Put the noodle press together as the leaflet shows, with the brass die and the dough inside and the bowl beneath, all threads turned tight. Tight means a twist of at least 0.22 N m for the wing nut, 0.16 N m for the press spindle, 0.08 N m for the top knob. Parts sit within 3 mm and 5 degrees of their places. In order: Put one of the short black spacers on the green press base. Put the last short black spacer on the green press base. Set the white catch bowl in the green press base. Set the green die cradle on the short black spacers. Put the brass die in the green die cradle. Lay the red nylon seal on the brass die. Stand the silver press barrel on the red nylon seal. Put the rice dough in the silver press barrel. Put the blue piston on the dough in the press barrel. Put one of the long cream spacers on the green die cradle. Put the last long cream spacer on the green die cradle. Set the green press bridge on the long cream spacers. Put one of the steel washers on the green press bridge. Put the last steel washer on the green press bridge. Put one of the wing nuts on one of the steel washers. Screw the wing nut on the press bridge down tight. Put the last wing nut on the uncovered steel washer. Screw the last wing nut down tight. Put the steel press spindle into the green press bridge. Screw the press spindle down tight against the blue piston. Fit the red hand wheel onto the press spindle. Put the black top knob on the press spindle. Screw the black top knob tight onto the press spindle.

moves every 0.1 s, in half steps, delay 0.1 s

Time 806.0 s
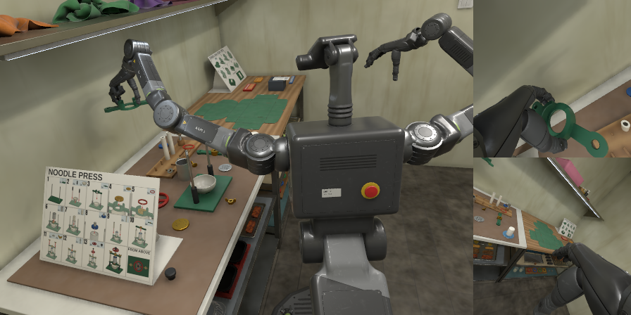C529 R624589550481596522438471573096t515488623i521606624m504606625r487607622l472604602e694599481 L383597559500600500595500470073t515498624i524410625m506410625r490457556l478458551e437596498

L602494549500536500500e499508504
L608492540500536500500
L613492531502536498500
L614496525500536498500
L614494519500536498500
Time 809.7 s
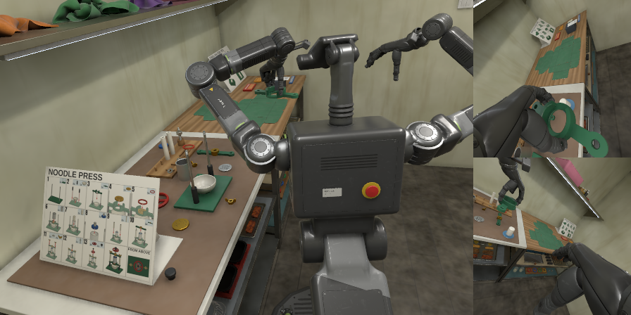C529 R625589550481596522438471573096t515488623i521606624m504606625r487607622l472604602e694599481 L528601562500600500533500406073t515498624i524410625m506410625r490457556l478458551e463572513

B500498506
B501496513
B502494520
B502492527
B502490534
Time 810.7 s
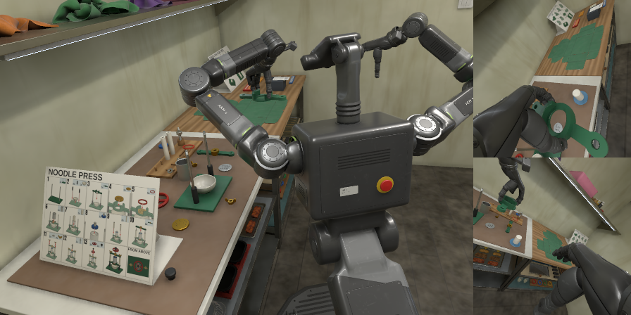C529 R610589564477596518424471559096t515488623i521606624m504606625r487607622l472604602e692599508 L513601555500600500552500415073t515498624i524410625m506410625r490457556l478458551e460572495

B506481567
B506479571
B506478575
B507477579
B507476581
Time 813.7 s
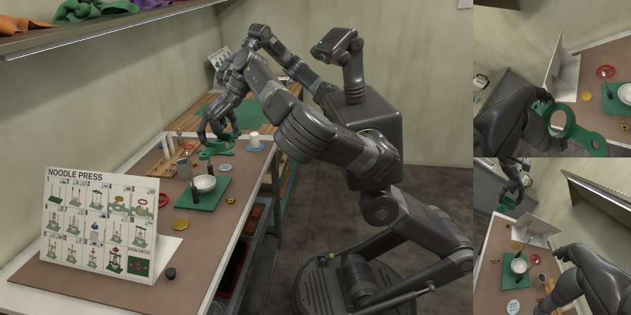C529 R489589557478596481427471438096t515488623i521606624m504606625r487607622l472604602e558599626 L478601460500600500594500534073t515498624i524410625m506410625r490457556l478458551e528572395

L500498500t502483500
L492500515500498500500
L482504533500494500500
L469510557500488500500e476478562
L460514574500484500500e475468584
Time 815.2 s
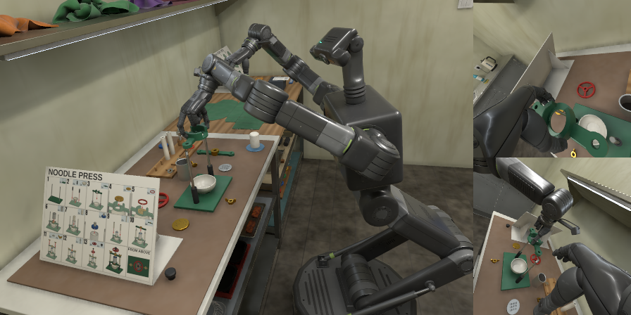C529 R489589557478596481427471438096t515488623i521606624m504606625r487607622l472604602e558599626 L452614509500600500581500559073t515498625i524410625m506410626r490457556l478458551e513574453

L494518513
hold
hold
hold
hold
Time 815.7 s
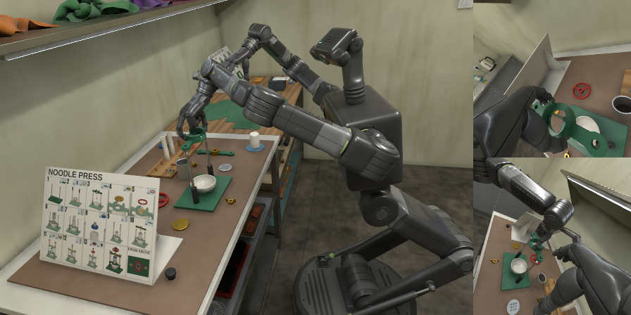C529 R489589556478596481427471438096t515488623i521606624m504606625r487607622l472604602e558599625 L450617512500600500581500559073t515498625i524410625m506410626r490457556l478458551e511579459

L500500498
L500504498498500498500
L500508498
L500508498497502496500
L502508498
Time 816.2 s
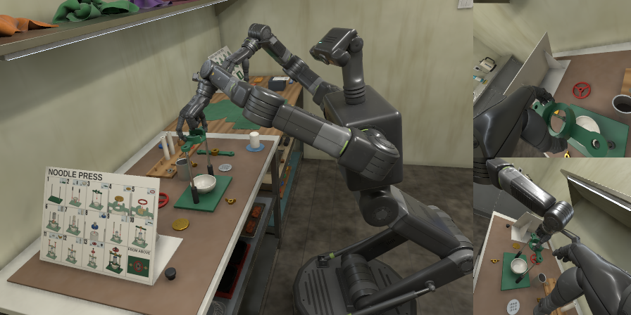C529 R489589557478596481427471438096t515488623i521606624m504606625r487607622l472604602e558599626 L449619512501600499581500559073t515498625i524410625m506410626r490457556l478458551e511580460

L502508498
L504508497
L502506498
hold
hold
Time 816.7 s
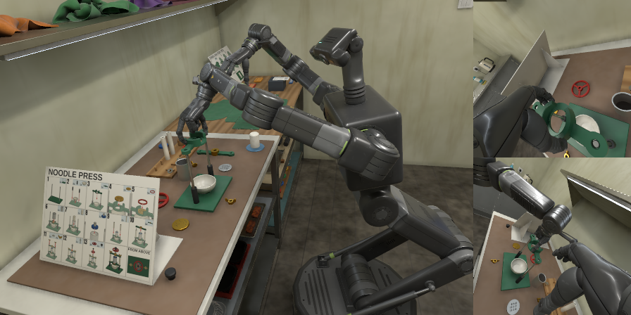C529 R489589557478596481427471438096t515488623i521606624m504606625r487607622l472604602e558599626 L449621512502600498581500558073t515498625i524410625m506410626r490457556l478458551e510581460

L504496497
hold
L504502497
L502520498
L502540498
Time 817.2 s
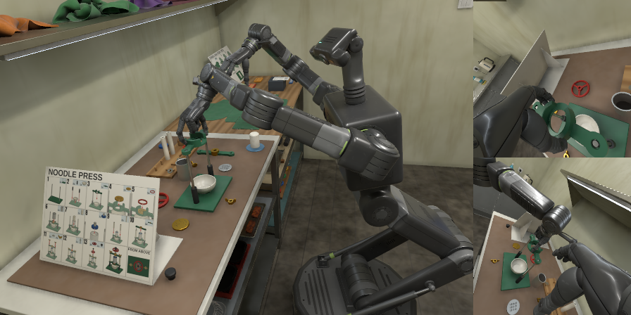C529 R489589557478596481427471438096t515488623i521606624m504606625r487607622l472604602e558599626 L449622512502600498581500558073t515498625i524410625m506410626r490457556l478458551e510582460

L501554496e481538491
Re500500500 L501558496e478548489
L502562498
L502560498
L504562497
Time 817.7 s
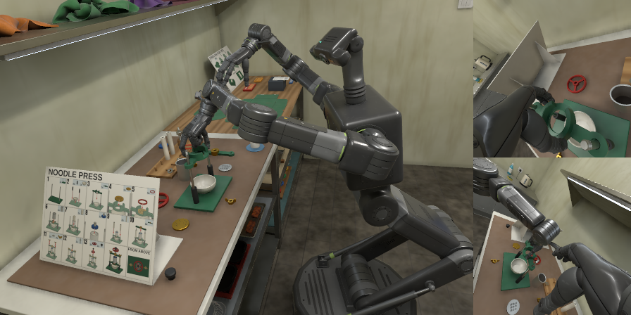C529 R489589556478596481427471438096t515488623i521606624m504606625r487607622l472604602e558599625 L449637512502600498581500558073t515498625i523410625m505410626r490457556l478458551e506590457

L502560498e487548494
L502560500
L502558498
L504548497
L504538497t500488500i500506500m500506499
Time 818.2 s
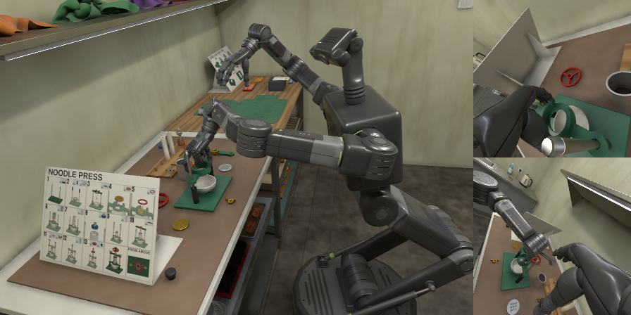C529 R489589557478596481427471438096t515488623i521606624m504606625r487607622l472604602e558599625 L449654512502600498581500558073t515498625i523410625m505410626r490457556l478458551e503601455

L502518498t500497500i500501500m500501500e498520500
Lt500501500i500499500m500499500
Lt500501500i500498500m500498500
Lt500502500i500498500m500498500
Lt500502500i500497500m500497500
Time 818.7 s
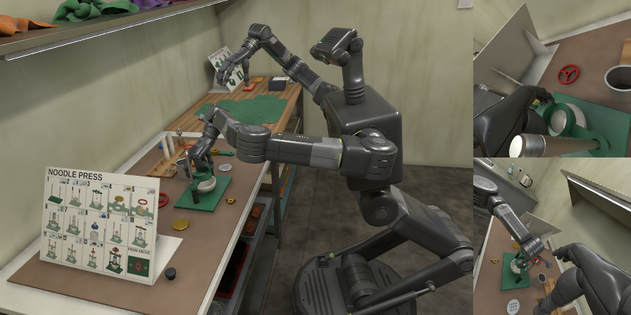C529 R489589557478596481427471438096t515488623i521606624m504606625r487607622l472604602e558599626 L449657512502600498581500558077t515501624i524408625m505408626r490457556l478458551e502605455

Lt500505500i500494500m500494500r500501502l500501501
Lt500503500r501504504l501503503
Lm501497500r500501505l500501504
Lr500501503l501502504
Lr500499505l501501505
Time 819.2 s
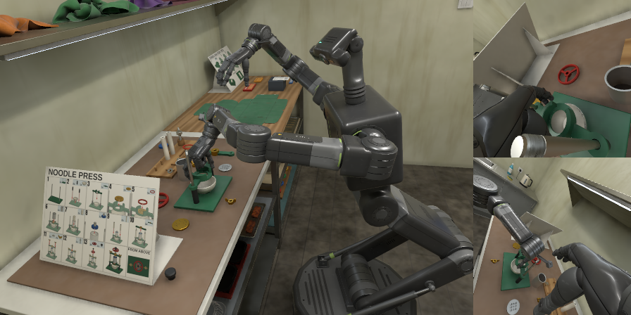C529 R489589557478596481427471438096t515488623i521606624m504606625r487607622l472604602e558599626 L449657512502600498581500558088t515505624i524402625m506402626r490459560l478460554e502605455

Ll501501504
hold
Lr500500502l500500502
hold
Lr500501501
L507482495r500501501
L515460492500502500500t500498500i500501500
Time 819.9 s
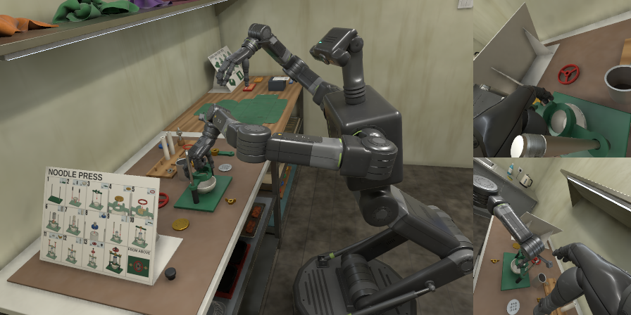C529 R489589557478596481427471438096t515488623i521606624m504606625r487607622l472604602e558599626 L449657512502600498581500558088t515505624i524402625m506402626r490459565l479461560e502605455

L539452474500514502500t500494500i500505500m500506499
L568462452500526502500i500505500m500509499
L577482429502534500500t500495500i500505500m500505500
L567500414502538500500t500495500i500505500m500504500e505492372
L536522408500538498500i500502500e513506371
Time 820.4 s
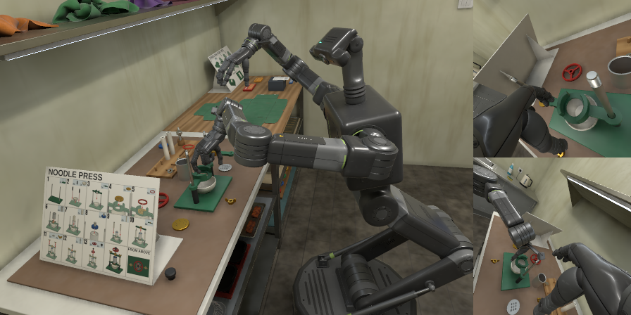C529 R489589557478596481427471438096t515488623i521606624m504606625r487607622l472604602e558599625 L461649503500600498589500545075t515498624i524407625m506409625r490460566l479461560e501600438

L505542404500540498500t500491501i500504501m500505500r500500498l500499498e519522376
L473556407500540498500t500497500i500502500m500501500r499500500l501500500e525536386
L452558412502540500500t500501500r500500501e530540397
L437554422502538500500r500500501l500500501
L426554429502540500500
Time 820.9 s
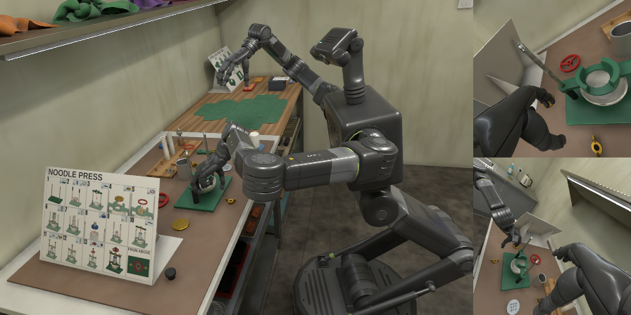C529 R489589556478596481427471438096t515488623i521606624m504606625r487607622l472604602e558599626 L460660480500600499599500511065t515492625i524412626m506412625r490460566l479461559e507605407

L415548441500540500500
L406540450500538502500
L414536465502532502500e498524502
L436538478502524502500e493522511
L464530491502514502500
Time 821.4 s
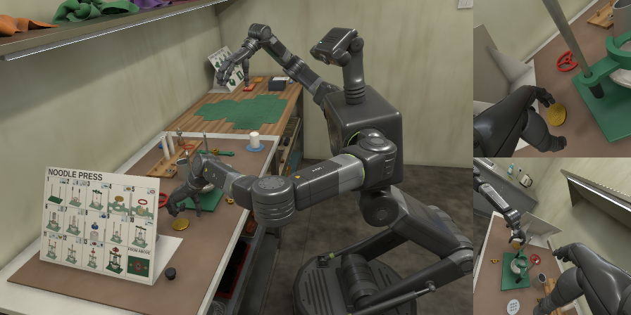C529 R489589556478596481427471438096t515488623i521606624m504606625r487607622l472604602e558599626 L438672466501600499597499478068t515494625i524412625m506412625r490460566l478461560e511614398

L488514498
hold
hold
hold
hold
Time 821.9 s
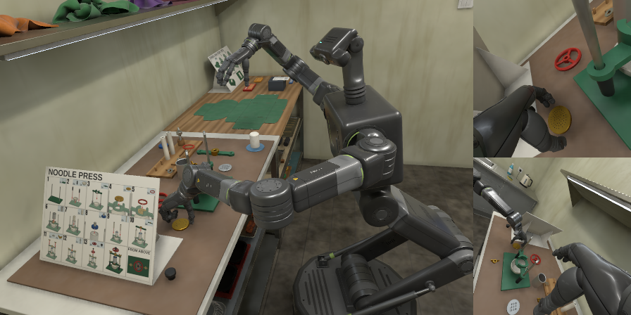C529 R489589556478596481427471438096t515488623i521606624m504606625r487607622l472604602e558599626 L434676465500600500596500471068t515494625i524412625m506412625r490460566l478461560e510617399

L500502500
L500508500
L500510502
L500510500
L500510500
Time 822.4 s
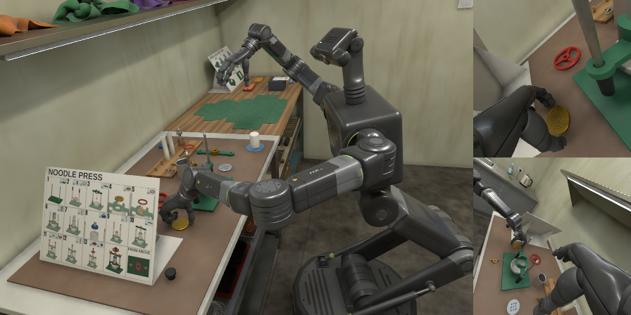C529 R489589556478596481427471438096t515488623i521606624m504606625r487607622l472604602e558599626 L433678465500600500596500472068t515494625i524412625m506412625r490460566l478461560e510618400

L502510500
L502510500
L502508500
L502498498
hold
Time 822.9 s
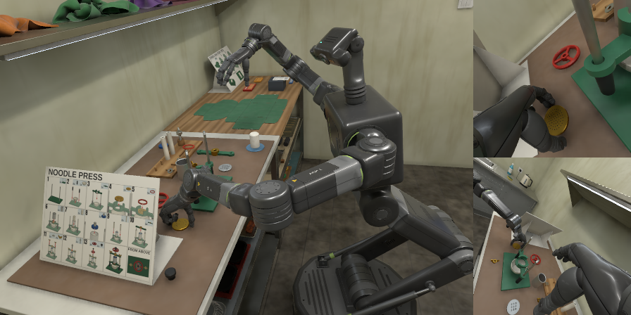C529 R489589556478596481427471438096t515488623i521606624m504606625r487607622l472604602e558599626 L433680466500600500596500472068t514495624i524412625m506412625r490460566l478461560e509619400

hold
Lm500499501
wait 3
L502502498t500498500i500503500m500502500
Lt500495500i500505500m500505500
Li500505500
Lt500495500i500505500m500505500
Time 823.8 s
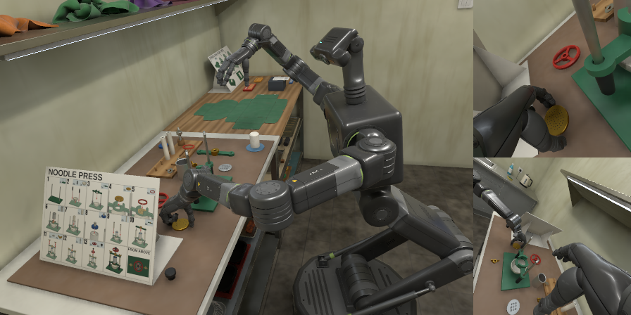C529 R489589557478596481427471438096t515488623i521606624m504606625r487607622l472604602e558599626 L433680465499600500596501472065t515494624i524415625m507413625r490460566l478461560e510619400

Lt500496500i500505500m500505500
Lt500496500i500505500m500505500
Lt500495500i500499500m500505500
Lt501500500i500499500m500505500
Lm500505500
Lt500501500m500505500
Lm500505500
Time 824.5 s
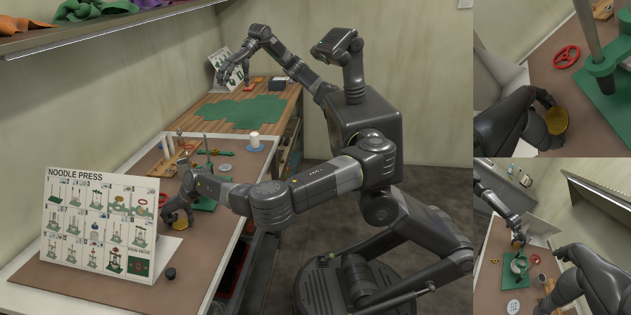C529 R489589557478596481427471438096t515488623i521606624m504606625r487607622l472604602e558599626 L433680465499600500596501472057t515491624i524418625m507419626r490460566l478461560e510619400

Lm500505500
Lt500497500i500501500m500501500
Lt500493500i500503500m500503499r500500498l501500498
Lr500500497
Li500503500m499504499r500500497l501500497
Lr500500497
Lr500500497l500500498
Lt501494500l500500498
hold
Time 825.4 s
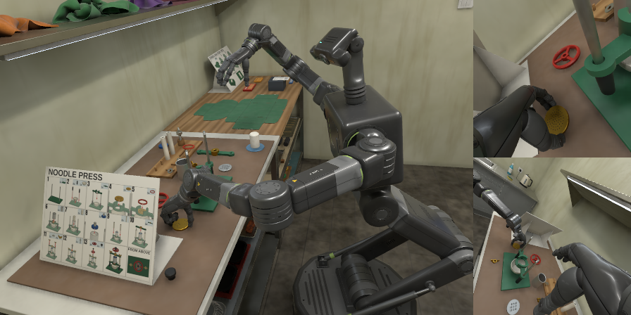C529 R489589557478596481427471438096t515488623i521606624m504606625r487607622l472604602e558599626 L433680465500600500596500472055t515490624i524420626m506420625r490460561l479461556e509619400

L507500495m500504500r500499498l500499498
L519500489
L535502479
L550502467
L559502456
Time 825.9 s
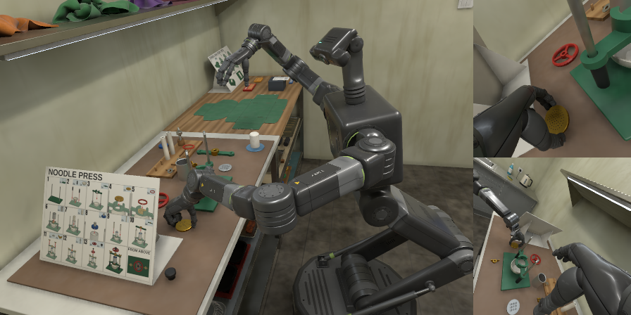C529 R489589557478596481427471438096t515488623i521606624m504606625r487607622l472604602e558599626 L438680463499600500596501472055t516489625i524419626m506420626r490459559l479460554e511619397

L561502445
L556502436t498495499i499504499r500499500
L548502427e552492440
L537502420
L527502416
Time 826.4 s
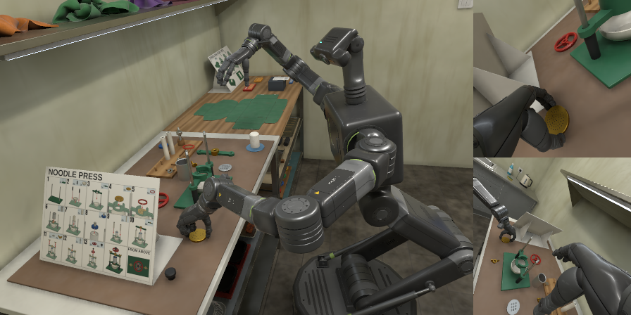C529 R489589556478596481427471438096t515488623i521606624m504606625r487607622l472604602e558599626 L451680448499600500596501472055t515489624i523420625m506420626r490458559l479460554e523618382

L519502415
L512500414498502498500
L506500412
L502502411500500498500
L500502413e541494474
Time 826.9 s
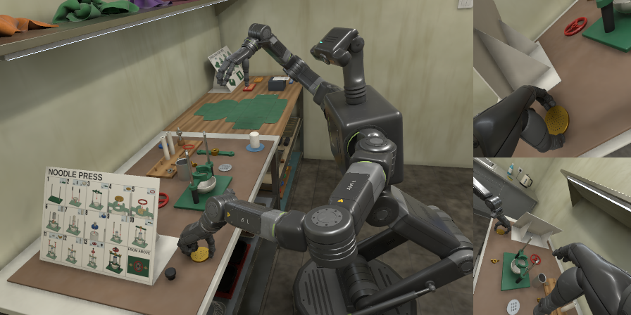C529 R489589556478596481427471438096t515488623i521606624m504606625r487607622l472604602e558599626 L454680426500600500596500471055t514490624i523420625m506420625r490458559l479460554e536618370

L500502413e535494479
L496500412e534496481
L492500412
L486502415
L480502416
